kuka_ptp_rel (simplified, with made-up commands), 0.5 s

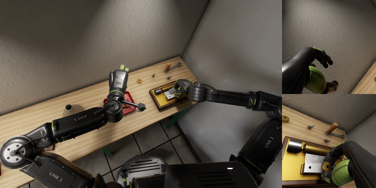R joints 130 38 -123 118 75 -65 89, 486 -150 89, 3 1 -100, 99 -13 3, 20, tips 15 28 124, 24 64 125, 6 62 125, -10 43 56, -22 42 51. L joints 114 56 -97 130 33 -65 80, 519 145 212, 64 -9 -76, -75 17 -65, 42, tips 15 -19 124, 24 -75 126, 6 -75 125, -10 -40 66, -22 -39 59. Torso joints 246. Base. Camera 111 175 799, 47 -15 -87, -12 -99 10

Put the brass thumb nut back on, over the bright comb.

R: PTP_REL {A1 -4.51, A2 -20.33, A3 0.25, A4 -21.49, A5 24.24, A6 -29.09, A7 46.76}
R: GRIP(5.5)
R: SET_thumb({thumb_x -0.4, thumb_y 0.3, thumb_z -0.5})
R: SET_index({index_x 0.3, index_y 1.0, index_z -0.1})
L: PTP_REL {A1 0.07, A2 -0.06, A3 0.03, A4 -0.02, A5 0.10, A6 -0.05, A7 -0.04}
L: GRIP(42.1)
